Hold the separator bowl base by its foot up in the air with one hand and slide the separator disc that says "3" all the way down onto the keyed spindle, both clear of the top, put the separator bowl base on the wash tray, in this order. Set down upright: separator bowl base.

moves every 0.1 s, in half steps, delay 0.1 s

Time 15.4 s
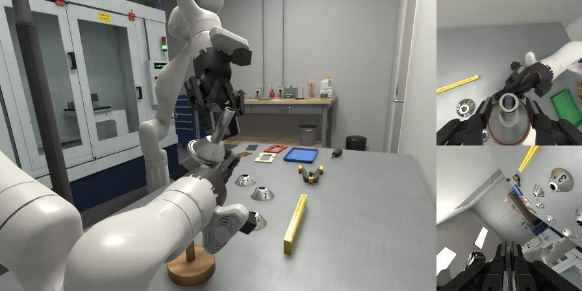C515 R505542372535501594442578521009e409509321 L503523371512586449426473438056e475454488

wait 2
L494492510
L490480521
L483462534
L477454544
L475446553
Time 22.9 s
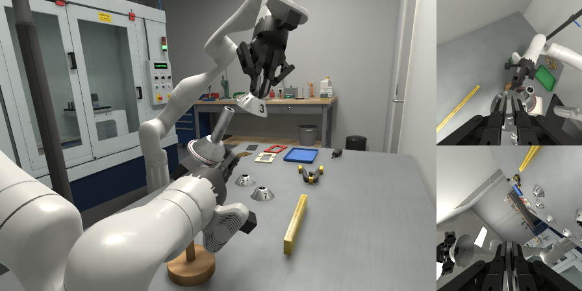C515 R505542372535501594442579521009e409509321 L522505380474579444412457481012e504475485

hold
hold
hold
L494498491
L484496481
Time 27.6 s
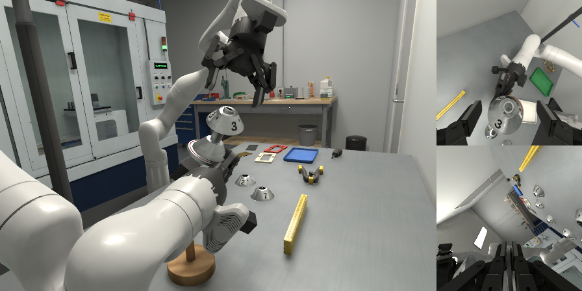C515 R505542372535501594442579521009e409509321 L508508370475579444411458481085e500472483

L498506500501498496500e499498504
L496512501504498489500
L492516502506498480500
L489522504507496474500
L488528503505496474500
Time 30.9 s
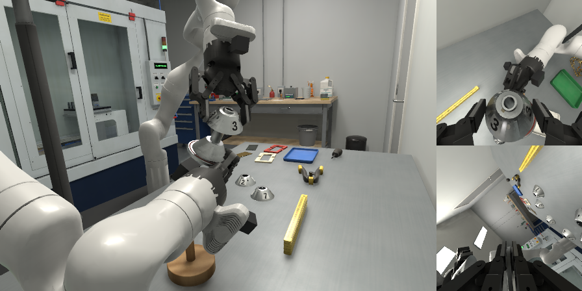C515 R505542372535501594442579521009e409509321 L505519371504583444411478461074e485458493

L498498498491472504500e468480515
L500498498493472504500
L500498498495474503500
L498500498500478500500
L498502500505480497500
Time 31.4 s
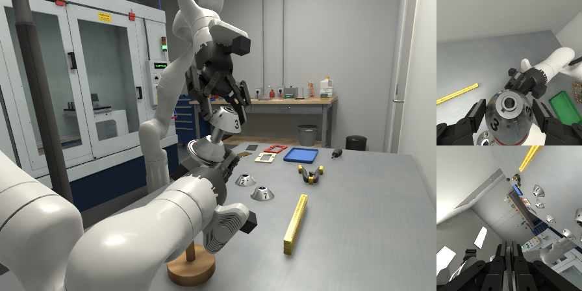C515 R505542372535501594442579521009e409509321 L504519371516580443424473441074e475453494

L498504500507486496500
L500502500503492497500
L498502500
L496504501
hold
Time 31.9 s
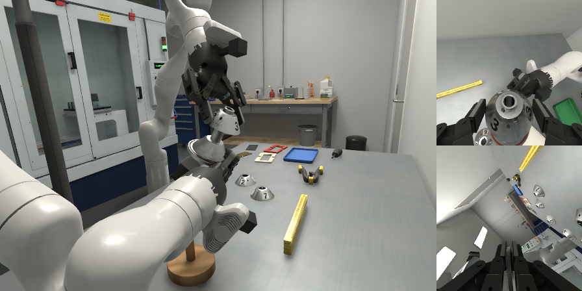C515 R505542372535501594442579521009e409509321 L504520371522582447428476434074e472452491

hold
hold
L496506501
L492512502
L489520504
L487526505
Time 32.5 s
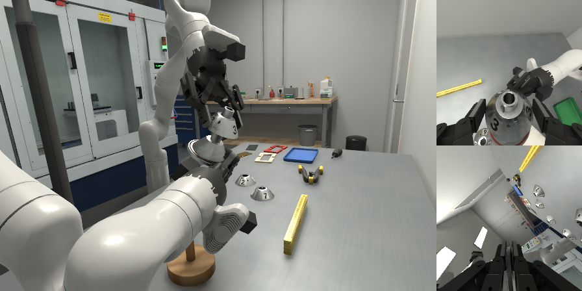C515 R505542372535501594442579521009e409509321 L502522371522582447428476435074e471451492

L485530505
L483532506
L483530508
L485526505
L491518504
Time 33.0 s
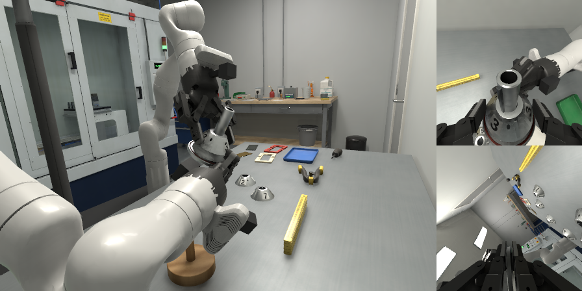C515 R505542372535501594442579521009e409509321 L498531373522582446428476435074e469450492

L493514504
L494508501
L496506501
hold
hold
hold
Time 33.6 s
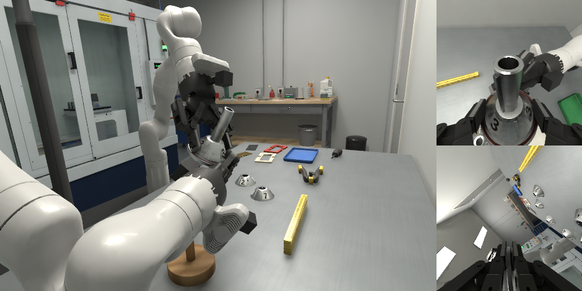C515 R504542372535501594442579521009e409509321 L497533374522582447428476435074e468450492

L498500500500500500510
L498500500500500500508
hold
hold
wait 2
L504496499
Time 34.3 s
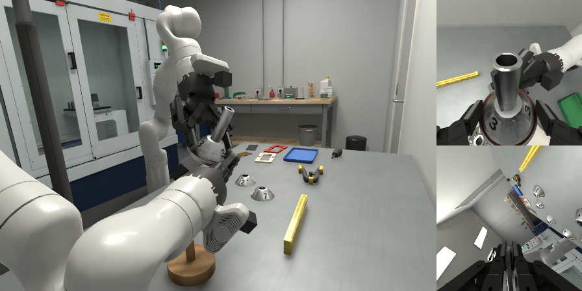C515 R505541372535501594442579521009e409509321 L497533374522582447428476435082e468450492

L506490499
L509482496500502502497
L513476495500506502500
L515476493499510504492e536514506
L510480492497518507500
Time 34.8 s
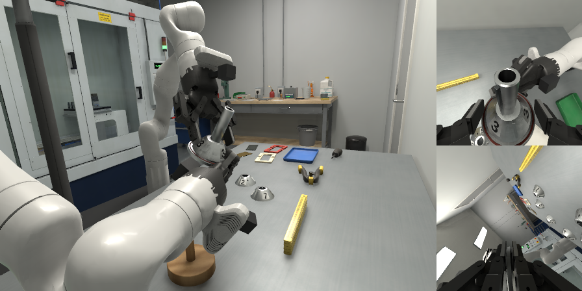C515 R505542372535501594442579521009e409509321 L499528373519582446426476437077e472452493

L509486494498524509488
L507490494496528511500
L505492495495528513488
L505492495496526511500
L503494495496524509495
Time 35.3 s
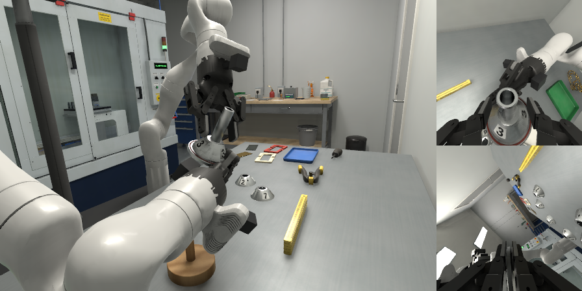C515 R505542372535501594442579521009e409509321 L501525371498581441416467457052e489461495

L501498496497516507500
L504500499499508504500
hold
hold
hold
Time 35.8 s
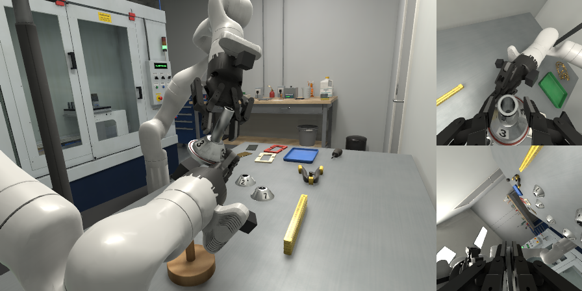C515 R505542372535501594442579521009e409509321 L501524370489579440414463466048e495465495

hold
hold
L500500500500502500460
L500500500500502500460
L500500500500500500460
hold
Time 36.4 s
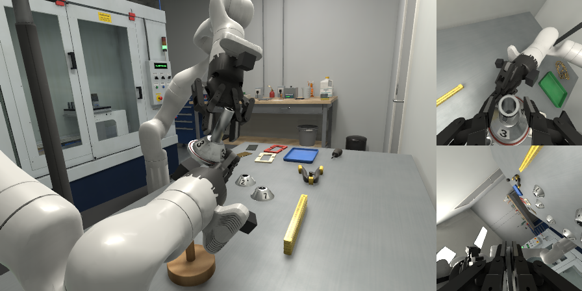C515 R505542372535501594442579521009e409509321 L501524370488579440413462467048e495465495

hold
L500500500500500500462
hold
hold
hold
hold
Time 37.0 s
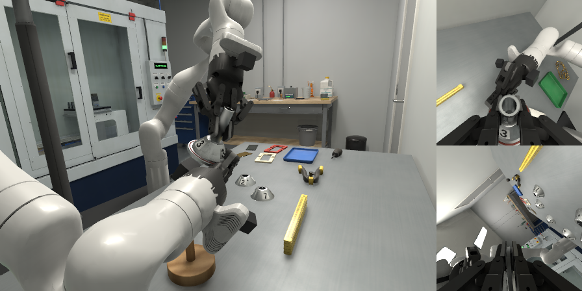C515 R505542372535501594442579521009e409509321 L502524370488580441413463467020e495465495

R500498500500500502519
hold
hold
hold
hold
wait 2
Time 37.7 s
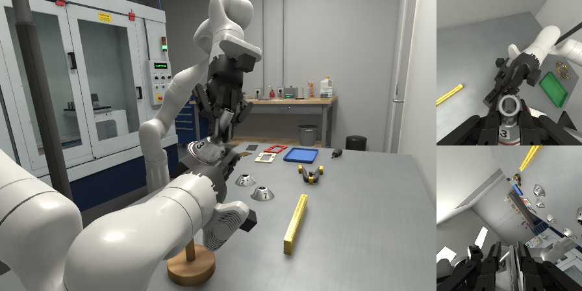C515 R505541372535501594442579521028e409509321 L502525370488580440413463467020e495465495

hold
hold
hold
R501498487 L495492503
R506496472 L487486505
R510494451 L475480509
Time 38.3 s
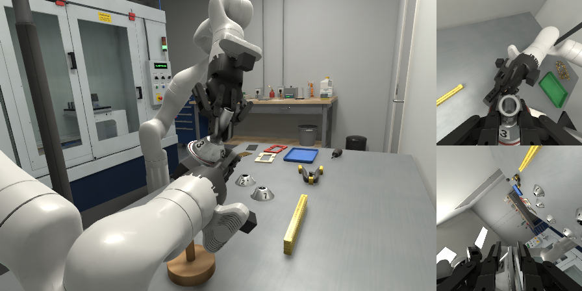C515 R505541370535501594442578521028e409510320 L501524371488579440413463467020e494464496

R510494441 L468480511500502500500
R510492443 L462482512498506498500
R510492453 L455492510497512497500
R506496472 L451510509493518495500e507504521
R503498487 L444524504490524494500e519512522
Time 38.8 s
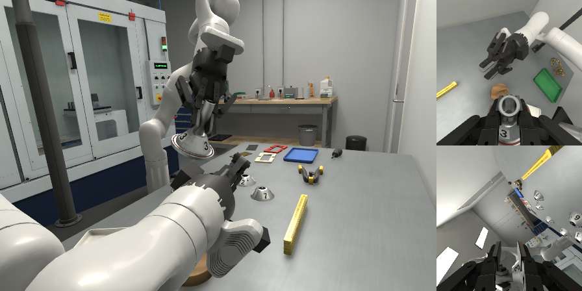C515 R507539355535501594441578521028e411524316 L490521373487578439410464474020e491461501

L444532506490528492500
R500498500 L441532502488530490500
L441534502488530490500
L442534504490530492500
L442532504490530492500
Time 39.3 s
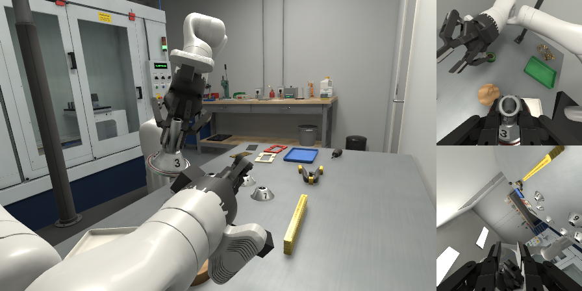C515 R508539355535501594441578521028e411524316 L474531374477573436404472503020e497466504

L442534504488530490500
L442534504488530490500
L442534504490530490500
L441532502490530490500
L441532502488530490500
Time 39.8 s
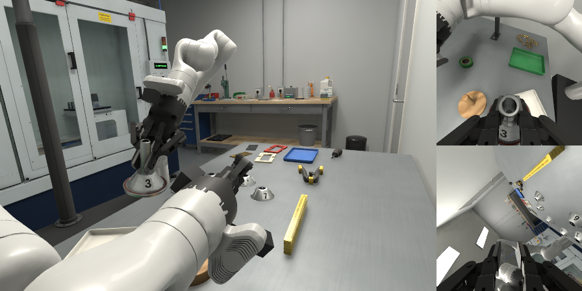C515 R508539355535501594442578521028e411524316 L457541375465568436407484534020e505473501

L442534504488530490500
L444536504490528492500
L449540503492524491500e524534468
L460548505492522491500
L474554504493514495500
